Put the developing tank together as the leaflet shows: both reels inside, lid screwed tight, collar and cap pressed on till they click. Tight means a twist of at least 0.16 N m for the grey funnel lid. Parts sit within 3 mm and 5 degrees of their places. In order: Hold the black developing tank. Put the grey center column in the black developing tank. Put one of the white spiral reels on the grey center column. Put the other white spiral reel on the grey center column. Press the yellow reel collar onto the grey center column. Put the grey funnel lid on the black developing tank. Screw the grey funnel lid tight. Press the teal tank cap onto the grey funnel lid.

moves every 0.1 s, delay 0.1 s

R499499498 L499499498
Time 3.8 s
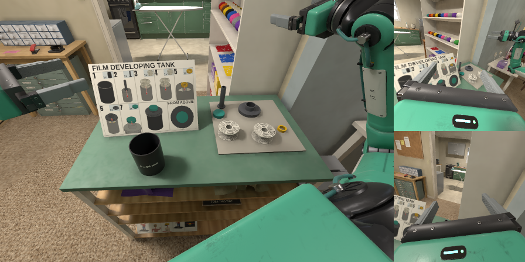C546 R562517381470507595590470531110e631588315 L436538330566508575575504434110e373614253

R498502501 L500503498
R496506504499500500491 L501509499500501500500
R492516512497501500500 L503520499499502501500
R486527521495502500490 L504532499498504501500
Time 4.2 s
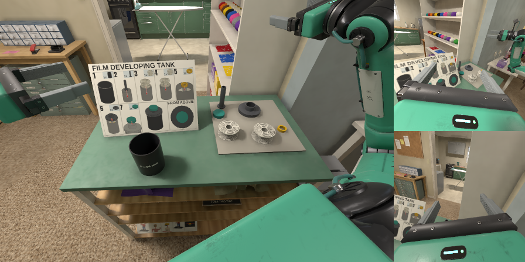C546 R561519383470508595590470531101e631589315 L436540330566508574574504433110e374615252

R481538529493503500500 L506542499498506502500
R478546535491504500489 L507548500497507503500
R476549538489504500500 L507550500497508503500e511523477
R475550538489504500489 L507551499497509503500e512522478
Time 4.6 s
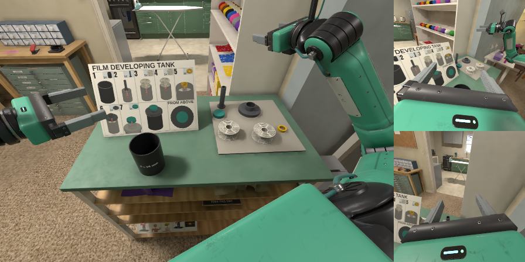C546 R553536397475519595592474530080e631587316 L439558331572513568568503427110e376624243

R476551538486505501500e473512527 L507551498496509503500e510518480
R476552537481506502492e459522536 L507551499496509503500e508515482
R477549534476508503500e450519540 L507551499496509503500e509513483
R479545529472510503490 L507551499496508503500e509512485
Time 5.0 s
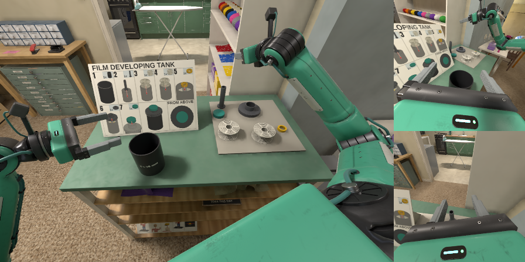C546 R544558413482540590595482527061e622590326 L442580330580519557558502419110e381632234

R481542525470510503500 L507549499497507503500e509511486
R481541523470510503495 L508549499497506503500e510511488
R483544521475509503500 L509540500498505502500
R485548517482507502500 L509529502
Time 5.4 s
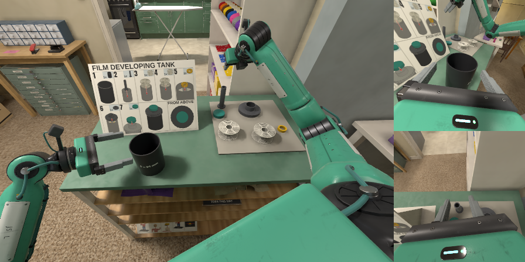C546 R537577425491574567599497517046e601593341 L446601330584525548550500413110e385637228

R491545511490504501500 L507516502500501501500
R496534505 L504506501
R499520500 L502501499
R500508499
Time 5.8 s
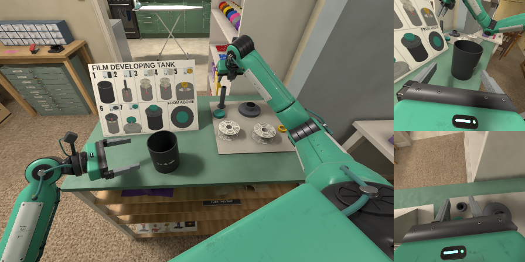C546 R534594429493582557599500512046e593597342 L448607331585526546548500412110e388639226

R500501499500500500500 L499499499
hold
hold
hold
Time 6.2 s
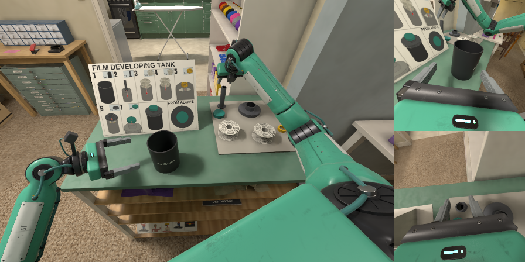C546 R534595429493582557599500512046e594598342 L448607332585526547548500412110e388639227

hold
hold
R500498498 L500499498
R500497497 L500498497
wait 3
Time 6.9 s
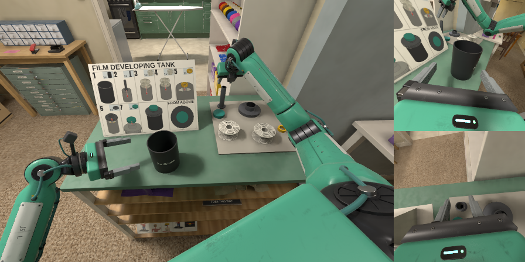C546 R534595429493582557599500512046e594598342 L448607331585526547548500412110e388639226

R499496497 L504499500500501500500
R498494494 L510498501500502500500
R498495493 L520497502500505500500
R499497494 L527497503500507500500
R500499496 L527498504500506500500
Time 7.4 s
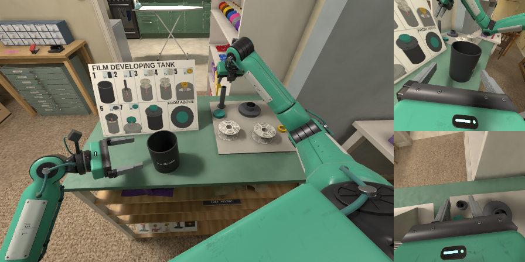C546 R533593428493582558599500512046e594598342 L452607332586526544545500411110e389639229

R500500497 L521500503500504500500
L511501501
L504501500
R499498499
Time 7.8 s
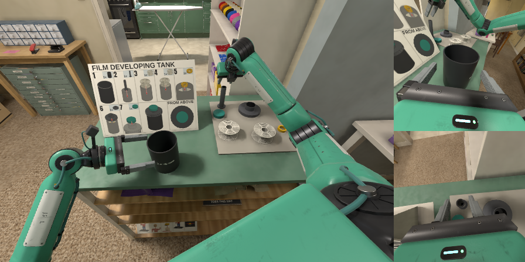C546 R533594426493582557599500512046e594598341 L461607333589526538539500408110e392639235

hold
hold
hold
R500503498 L503502500
R500509499500500500497 L507505502
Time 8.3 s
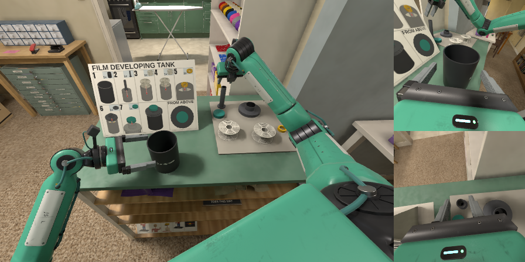C546 R533594427493582557599500512046e595598341 L462607334589526538539500408110e392639235

R500516499 L513509504
R500520499e499511494 L517512506e515506505
R500519499 L519515507
R500513499 L518514507
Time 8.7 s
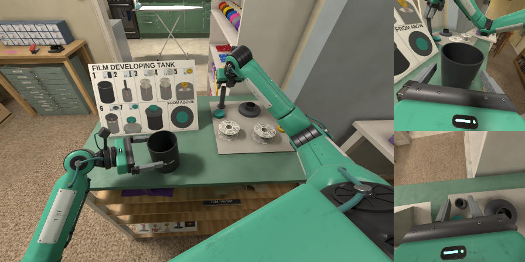C546 R533602427493582557599500512043e595602339 L468613337589526538539500408110e398642237

R500505499 L514510505
L509506503
R499499499 L504503500
hold
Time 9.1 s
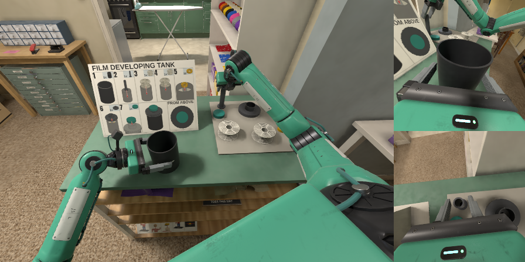C546 R533604427493582557599500512043e595603338 L473616339589526538539500408110e400643238

hold
R500498498500500500468 L500499499500500500476
hold
hold
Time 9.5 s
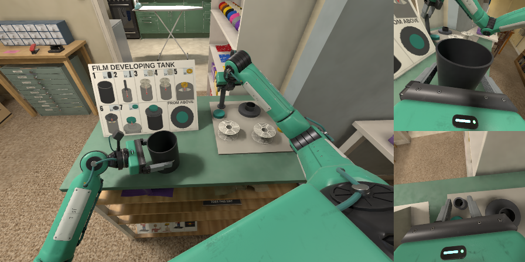C546 R533604427493582557599500512028e595603338 L473616339589526538539500408098e401643238

R499499499
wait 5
R499499499
hold
hold
hold
R499494499
R499486497500499500500
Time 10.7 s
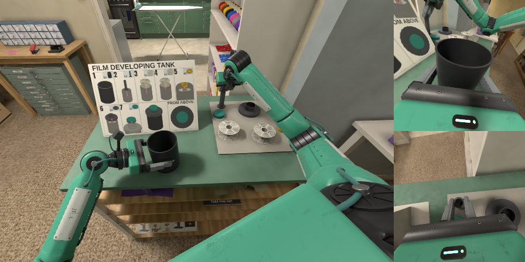C546 R533604427493582557599500512023e595603338 L473616339589526538539500408098e401643238

R496474492501496500500
R491466483501494500500
R483466469500492500500
R475470456500490499500e504487505
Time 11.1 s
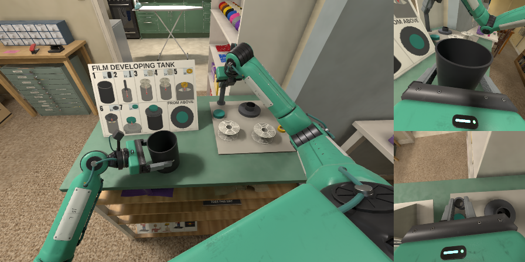C546 R531595424490581557599500517023e595600340 L473616339589526538539500408098e401643238

R470478448500489499500e506488503
R469483444500490500500e507485503
R467487443499489500500e505484505
R467486444499489500500e501482508
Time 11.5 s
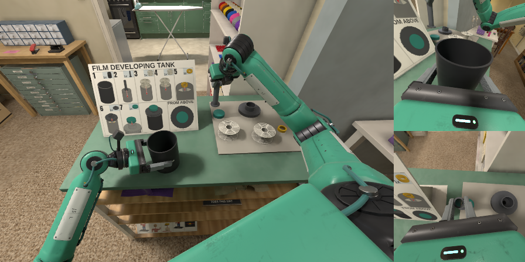C546 R520586404483581556595499530023e597595341 L473616339589526538539500408098e401643238

R465486444499488500500e496480510
R464485445499488500500e495476512
R463485445499487500500e486476515
R462485446500487500500e482476516
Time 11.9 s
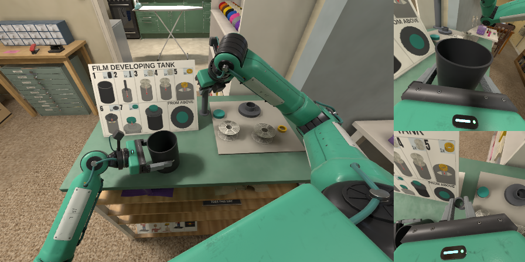C546 R506581382474581552589499546023e597586345 L473616339589526538539500408098e401643238

R461485447500487500500e477470517
R460484448499487500500e474465518
R458484448499487500500e464467518
R458484450500488500500e462466517
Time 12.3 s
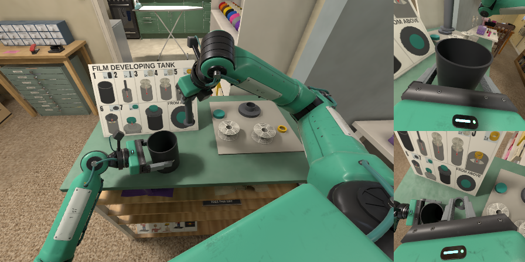C546 R488574358464582545578499563023e584570354 L473616339589526538539500408098e401643238

R460487455500490500500e458474514
R464492461499492501500e461476509
R474506472499495501500e477485505
R486521484e490500501
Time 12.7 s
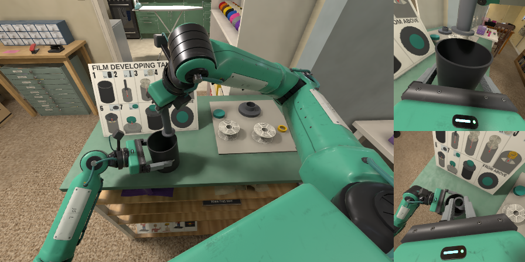C546 R472570341458582540569500572023e569560359 L473616339589526538539500408098e401643238

R495535493500499500500e500518499
R498544497e507527498
R500547499
R500543499
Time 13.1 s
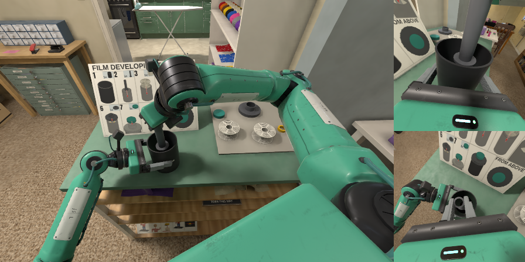C546 R470583338458582540568500573023e570566358 L473616339589526538539500408098e401643238

R500534499
R500524498
R501513498
R501505499
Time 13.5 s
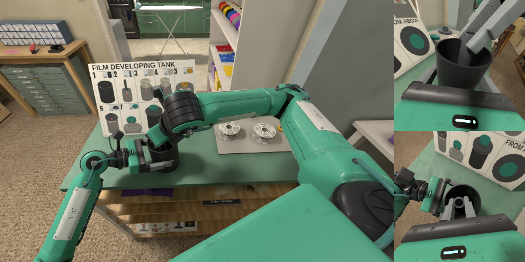C546 R470598338458582540568499573023e572575357 L473616339589526538539500408098e401643238

hold
R500499499
hold
hold
R500503501
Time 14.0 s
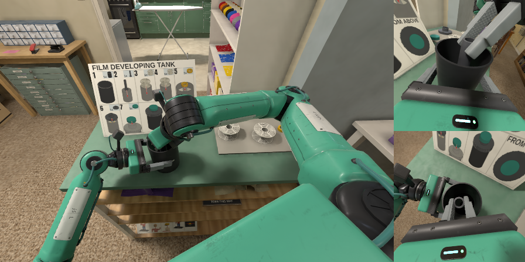C546 R470599338458582540568499573023e573576356 L473616339589526538539500408098e401643238

R500507502
R500509502
R500508501
R500508500
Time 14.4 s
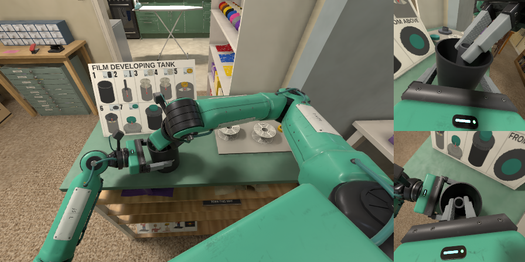C546 R470603340458582540568499573023e574577356 L473616339589526538539500408098e401643238

R500507499
R500504499
R500501499
hold
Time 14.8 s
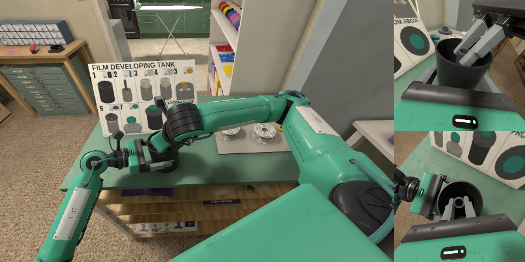C546 R470605340458582539568500573023e575579355 L473616339589526538539500408098e401643238

hold
R500500499500500500510
hold
hold
hold
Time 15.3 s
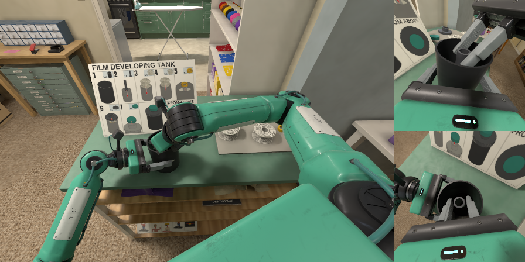C546 R470605340458582539568500573033e575579355 L473616339589526538539500408098e401643238

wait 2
R500493499
R500485499500500500504
R502475499500502500500
R508469501500504500507e499480503
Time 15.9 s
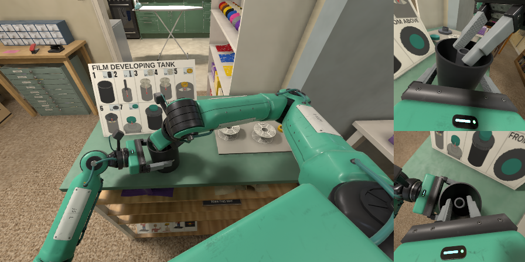C546 R470601340458582539568500573037e574578356 L473616339589526538539500408098e401643238

R524472507500507500500e518480499
R541479513499511500509
R556488518499514500500
R562493520499516499509
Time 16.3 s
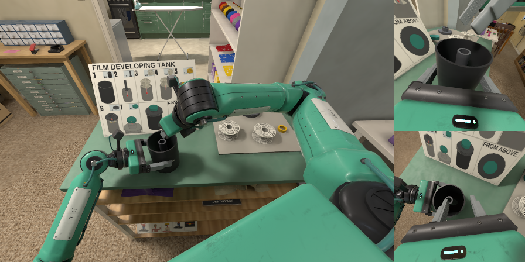C546 R482591344463582544577501564053e581571355 L473616339589526538539500408098e401643238

R565498521499518499500
R565500520498519499508e561489467
R565503520498520499500
R564505520499521499509
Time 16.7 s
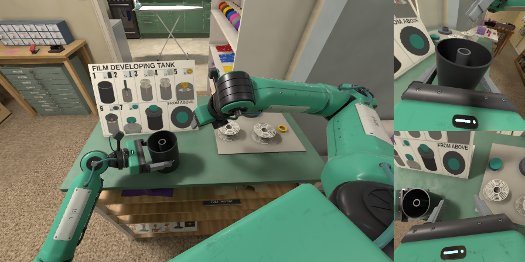C546 R509591353476583550591501542070e607568344 L473617339589526538539500408098e401643238

R564510520499520499500
R564511520499520499509
R563513519499519499500
R562515518499518499508
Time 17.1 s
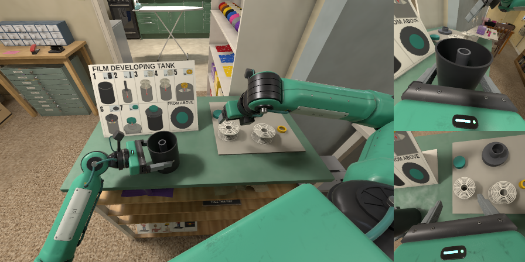C546 R539597362493584553599501511088e633562320 L473617339589526538539500408098e401643238

R561518518499517499500
R560521517499515500507e525484458
R554524515499513500500e519487464
R545525513499510499500
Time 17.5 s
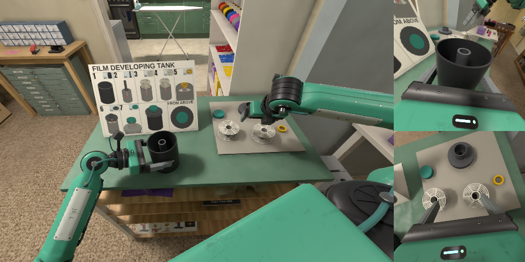C546 R562604369504585552600501491103e643556306 L473616339589526538539500408098e400642238

R529524508500506499500
R515521503500503500500
R505512500
R501505499
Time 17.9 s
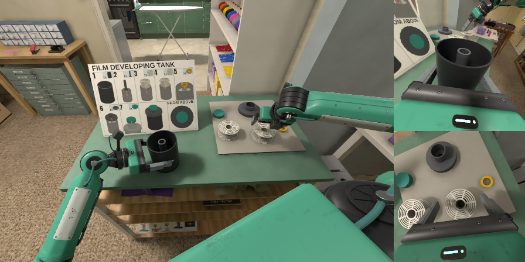C546 R573614373509586551599500483103e646552298 L473616339589526538539500408098e400643238

hold
hold
R499498499
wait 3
R498503497
R497508496500500500497
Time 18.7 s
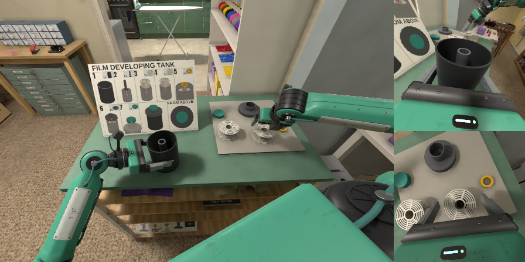C546 R573614373509586551599500483103e646552298 L473616339589526538539500408098e400643238

R498510496
R499510497
hold
R500501499
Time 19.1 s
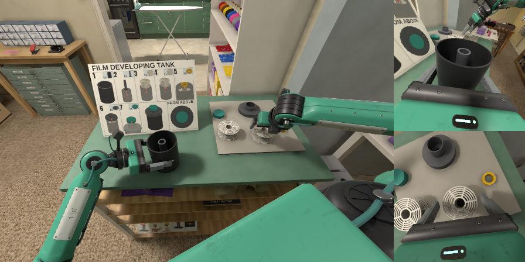C546 R572619372509586551599500483103e646553299 L473616339589526538539500408098e400643238

hold
R500499498500500500472
hold
hold
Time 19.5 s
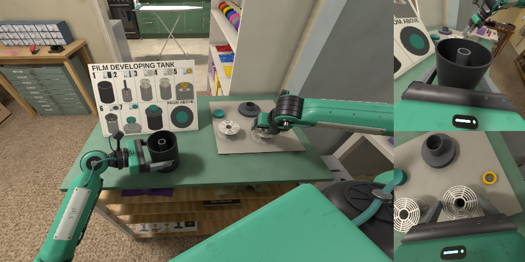C546 R572619372509586551599500483087e646553299 L473616339589526538539500408098e400643238

R499499499
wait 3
R499493499500499500500
R498486499500498500500
R491475497501494500500
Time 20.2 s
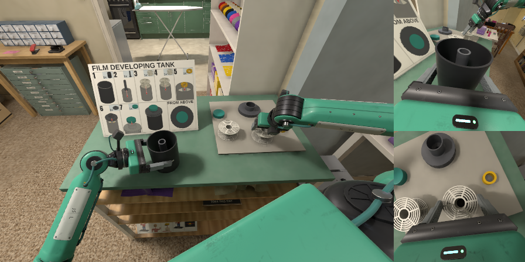C546 R572618372508586551599500484087e646552298 L473616339589526538539500408098e400643238

R482467493500490500500
R466463489500487500500
R452466485500485500500
R444472483501485499500 L499499499
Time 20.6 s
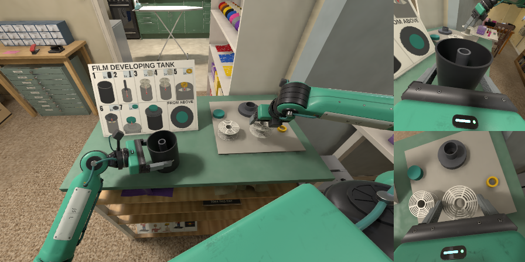C546 R564606370502586551600500496087e645553300 L473616339589526538539500408098e400643238

R441477481500485500500
R439481480500484500500e467517551
R438483480500483500500
R438483480500482500500
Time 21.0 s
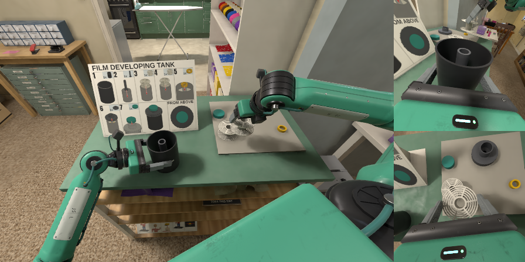C546 R537596361489586550598500522087e631562323 L473616339589526538539500408098e400643238

R438484479500482500500
R438484479500482500500
R438483479500482501500
R438483479500483501500e440501538
